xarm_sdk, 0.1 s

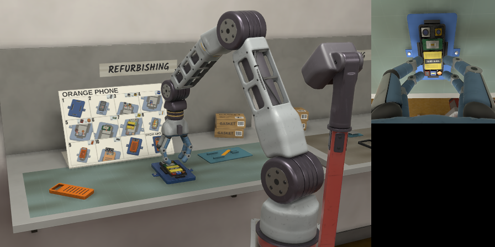R 692 -358 65, 1 0 -100, -86 -51 0, 40, tips 18 -28 147, 18 28 147, -18 28 147, -18 -28 147. Base. Camera 437 1169 661, 14 -95 -29, -99 -14 1
arm.set_servo_cartesian([692.1, -357.6, 64.9, -179.8, -0.3, -59.2])
arm.set_gripper_position(271)
arm.move_thumb(18.5, -28.1, 146.6)
arm.move_index(18.4, 28.1, 146.7)
arm.move_middle(-18.4, 28.1, 146.8)
arm.move_ring(-18.4, -28.1, 146.5)
base.move(0.0, 0.0, 0.0)

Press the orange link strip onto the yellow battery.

arm.set_servo_cartesian([692.2, -357.7, 71.0, -179.8, -0.2, -59.2])
arm.set_gripper_position(276)
arm.move_thumb(18.5, -28.3, 146.8)
arm.move_index(18.4, 27.9, 146.8)
arm.move_middle(-18.4, 28.0, 146.9)
arm.move_ring(-18.4, -27.9, 146.7)
base.move(-0.1, 0.0, 0.0)
